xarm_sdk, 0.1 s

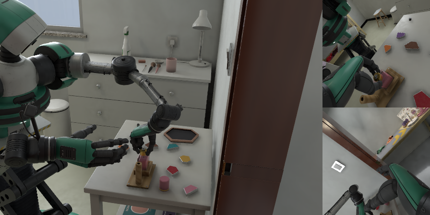R 584 -93 301, 10 99 -8, 99 -10 -5, 96, tips 15 -12 123, 21 106 124, 4 106 125, -13 107 122, -28 104 102. L 527 171 94, -1 0 -100, 100 -4 -1, 21, tips 15 -29 124, 24 -65 125, 6 -65 125, -10 -43 55, -22 -42 51. Camera 1058 -648 708, -45 79 -41, 86 51 4
right.set_servo_cartesian([583.6, -93.1, 300.5, -144.3, -84.6, 48.5])
right.set_gripper_position(850)
right.move_thumb(14.9, -12.0, 123.1)
right.move_index(21.1, 105.6, 124.2)
right.move_middle(3.9, 106.3, 125.3)
right.move_ring(-12.5, 106.7, 121.6)
right.move_little(-28.1, 104.4, 102.2)
left.set_servo_cartesian([527.3, 171.4, 94.5, -179.5, 0.2, 87.5])
left.set_gripper_position(183)
left.move_thumb(15.1, -29.3, 123.8)
left.move_index(23.9, -65.1, 124.7)
left.move_middle(5.9, -64.8, 125.2)
left.move_ring(-9.9, -43.2, 55.4)
left.move_little(-21.9, -42.2, 50.6)

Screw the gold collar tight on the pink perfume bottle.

right.set_servo_cartesian([583.3, -93.0, 300.6, -144.6, -84.7, 48.8])
left.set_servo_cartesian([527.1, 171.4, 95.6, -179.4, 0.2, 93.3])
left.set_gripper_position(194)
left.move_thumb(15.2, -28.4, 123.6)
left.move_index(23.9, -66.1, 124.7)
left.move_middle(5.9, -65.7, 125.2)
left.move_ring(-10.0, -43.4, 55.1)
left.move_little(-21.5, -42.2, 50.6)
